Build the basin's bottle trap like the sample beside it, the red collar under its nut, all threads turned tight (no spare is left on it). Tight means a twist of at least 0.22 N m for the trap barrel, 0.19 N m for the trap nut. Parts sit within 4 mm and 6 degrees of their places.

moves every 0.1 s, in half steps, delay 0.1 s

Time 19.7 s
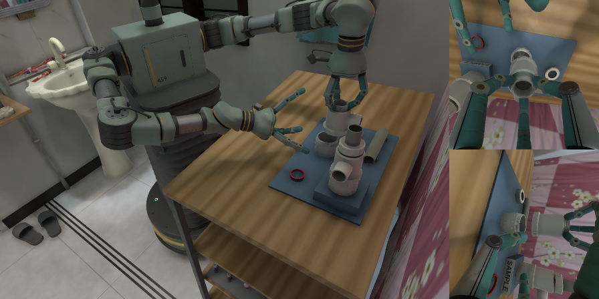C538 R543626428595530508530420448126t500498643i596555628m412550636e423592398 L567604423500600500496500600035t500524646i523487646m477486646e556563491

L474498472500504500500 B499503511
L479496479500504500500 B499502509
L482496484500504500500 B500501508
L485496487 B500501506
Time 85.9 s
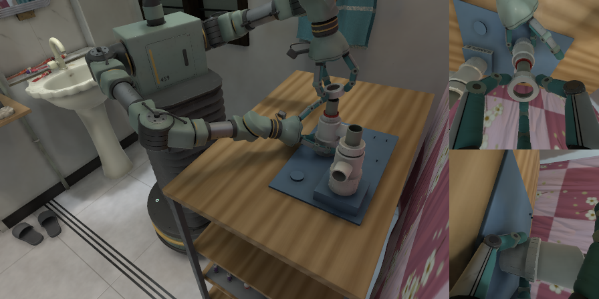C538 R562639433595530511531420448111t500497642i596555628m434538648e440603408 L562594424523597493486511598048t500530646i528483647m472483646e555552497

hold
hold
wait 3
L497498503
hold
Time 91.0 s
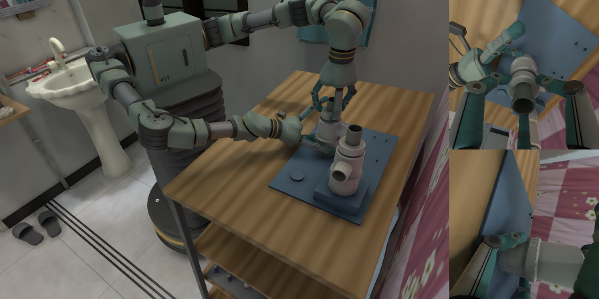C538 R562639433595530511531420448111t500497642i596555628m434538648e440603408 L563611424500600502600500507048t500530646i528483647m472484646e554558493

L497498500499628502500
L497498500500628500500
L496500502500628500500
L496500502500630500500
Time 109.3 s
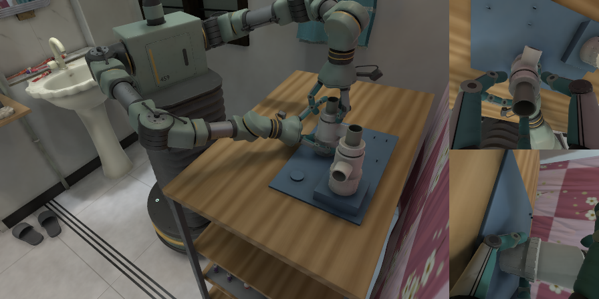C538 R562639433595530511531420448111t500497642i596555628m434538648e440603408 L563612424499600501540502408064t500540646i535480647m465480647e554555493

L497498500500374497500
L496498502500374497500
L496498502500374497500
L496496502501374498500
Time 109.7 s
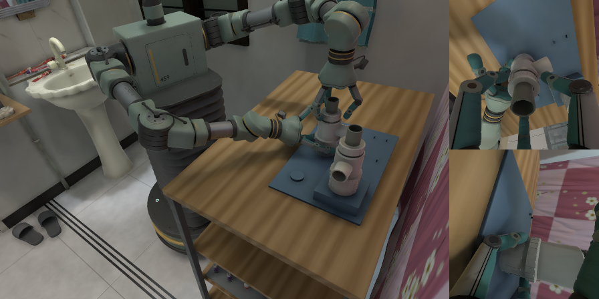C538 R562639433595530511531420448111t500497642i596555628m434538648e440603408 L563612424500600501597501475064t500540646i535480647m465480647e555557493

L497496500501374498500
L496496502501374498500
L496498502500374497500
L497498503500374497500
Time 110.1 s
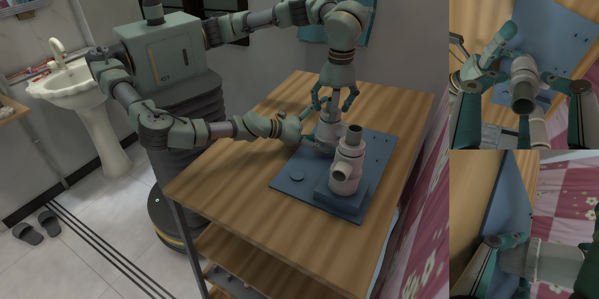C538 R562639433595530511531420448111t500497642i596555628m434538648e440603408 L563612424500600501585499552064t500540646i535480647m465480647e555559493

L497498503500374497500
L496496502501374498500
L496498502500376500500
L497498500500388500500
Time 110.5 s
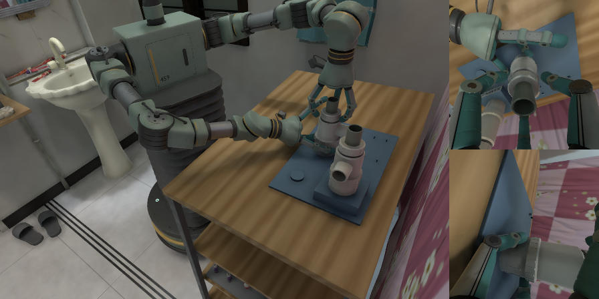C538 R562639433595530511531420448111t500497642i596555628m434538648e440603408 L563612424499600501531499595064t500540646i535480647m465480647e556561493

L499496502500406497500
L496496502501442498500
L496496502500474500500
L496498502500494500500
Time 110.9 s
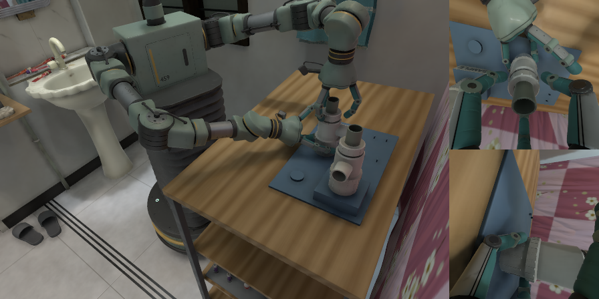C538 R562639433595530511531420448111t500497642i596555628m434538648e440603408 L563612424499600501488499599064t500540646i535480647m465480647e556562493

hold
hold
L497496500500504500500t500496500i496502500m504502500
L497496500500506500500t500495500i495503500m504503500
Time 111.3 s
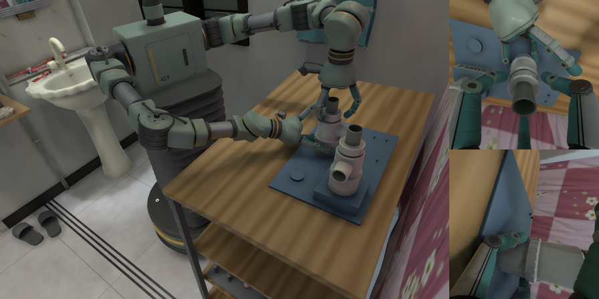C538 R562639433595530511531420448111t500497642i596555628m434538648e440603408 L563612424499600502489498599060t500538647i533481647m467481647e556562493

L496496502500506500500t500495500i495503500m504503500
L496496502498508499500t500495500i495503500m505503500
L496496502498508499500t500495500i495503500m505502500
L496496502500512500500t500501500i499501500m505502500
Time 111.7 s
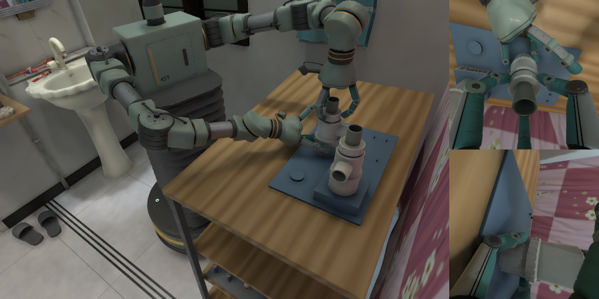C538 R562639433595530511531420448111t500497642i596555628m434538648e440603408 L563612424500600501493499600052t500534647i529483647m470483647e556562493

L497498500500536500500t500491497i488507495m511506496
L497498500500566500500t500482494i476514489m523513490
L497498503499594502500t500474489i468519482m531517483
L496496502499612502500m530516484
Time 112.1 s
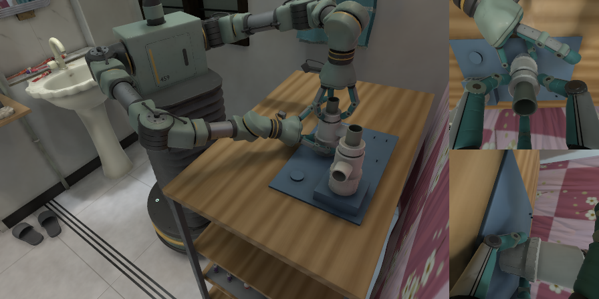C538 R562639433595530511531420448111t500497642i596555628m434538648e440603408 L563612424500600501529499596048t500532646i527483646m472485646e556561493

L497496503499622502500i470520483
L496496502500626500500t500476490
L496496502500628500500i471521483
L496496502500628500500
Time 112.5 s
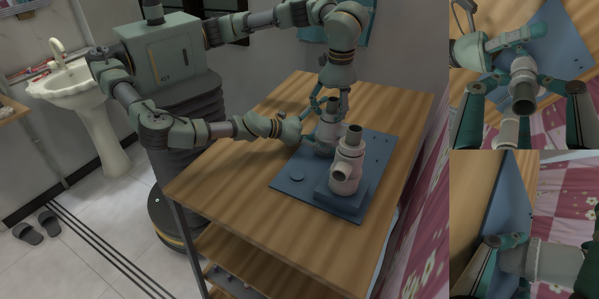C538 R562639433595530511531420448111t500497642i596555628m434538648e440603408 L563612424500600501593500538048t500532646i527483646m472485646e555559493

L497496500499626502500
L496496502500626503500m531515484
L496496502499626502500
L496496502500628500500
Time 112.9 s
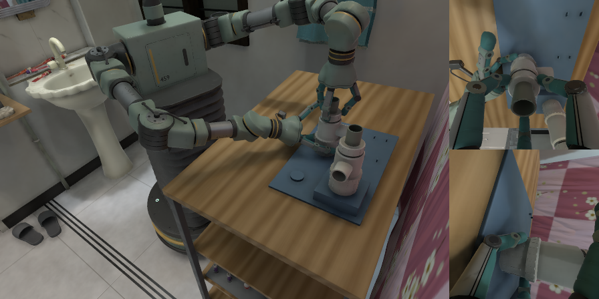C538 R562639433595530511531420448111t500497642i596555628m434538648e440603408 L563612424499600501595501469048t500532646i527483646m473485646e555557493

L496496502500628500500
L496496502500628500500
L496498502499626502500
L497500503499626502500
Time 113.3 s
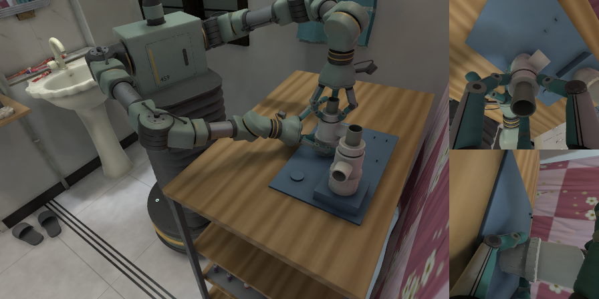C538 R562639433595530511531420448111t500497642i596555628m434538648e440603408 L563612424500600501543501410048t500532646i527483646m473485646e554555494

L499502502499626502500i471522483m530515484
L499502502500626500500
L497502500500626500500
L497502500500628500500
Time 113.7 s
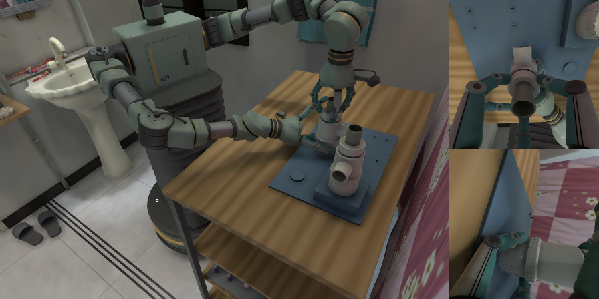C538 R562639433595530511531420448111t500497642i596555628m433538648e440603408 L563612424500600501455501410047t500532646i528484646m473485646e554554494

L497502503502628501500
L497502503502624501500
L499502502500614500500
L497502500499596502500i473523483m532512484
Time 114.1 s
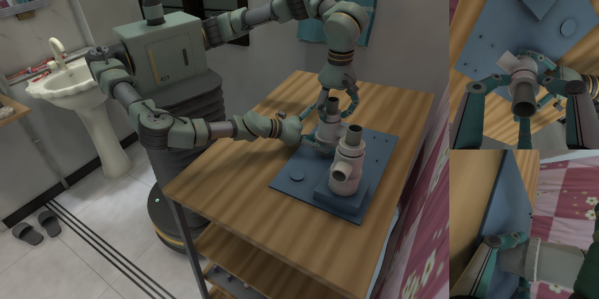C538 R562639433595530510531420448111t500496643i596555628m433538647e440603408 L563612424500600501409500458047t500532646i526482646m471487646e553552493

L496502502500562500500
L496500502502530501500i476527484m534509484
hold
hold
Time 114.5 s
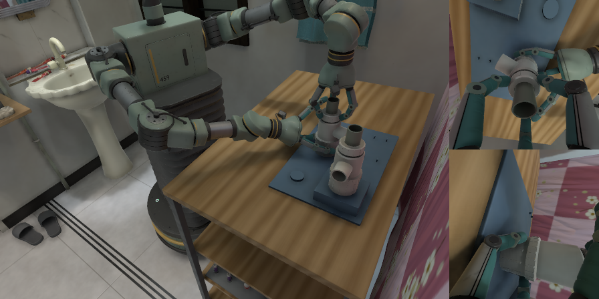C538 R562639433595530509531420448111t500497643i596555628m433537647e440604408 L563612424499600501401500483047t500532646i525482646m471487646e553552493

Li476527483m534508484
Lt500482493i478519488m524510489
L496496502t500494498i493508497m509502497
L496494502t500501500i501500500m499500500
L496492502t500502500i502499500m499498500
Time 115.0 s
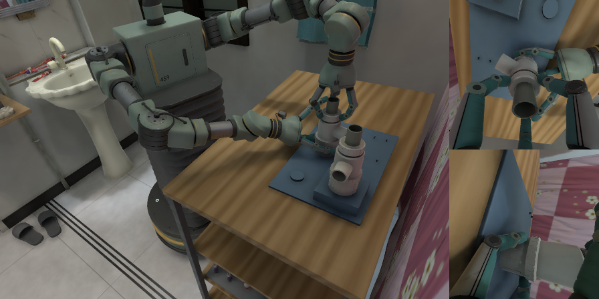C538 R562639433595530510531420448111t500497643i596555628m433537647e440604408 L563612424499600501401500484049t500533646i525481646m469488646e553552493

Lt500503500i503499500m499498500
Lt500504500i504499500m498497500
Lt500512500i513496500m490491500
Lt500519500i519493500m484488500
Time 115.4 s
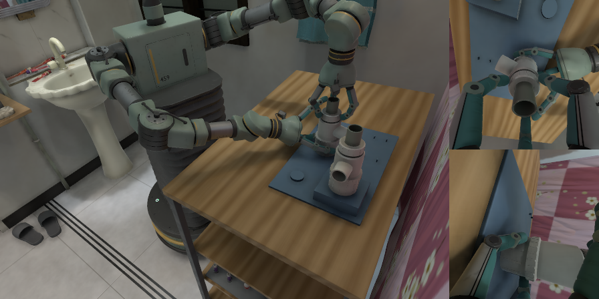C538 R562639433595530510531420448110t500498642i596555628m433538647e440603408 L563612424499600501401500484057t500537646i530479646m467485646e553552493

Lt500520500i520491500m482487500
hold
Lt500506500i507497500m494495500
Rt500489506i493496507m493504498
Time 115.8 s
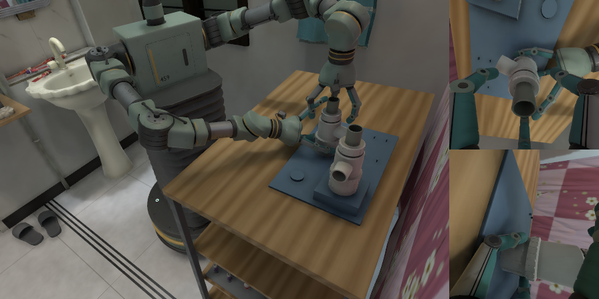C538 R562639433595530511531420448110t500498642i596555628m433538647e440603408 L563612424499600501401500484102t500559646i551470647m448471646e553552493

Rt500480509i488493510m485509492
Rt500475510i486492511m485509492
Rt500493503i486492510m486509491
Rt500509497i489494508
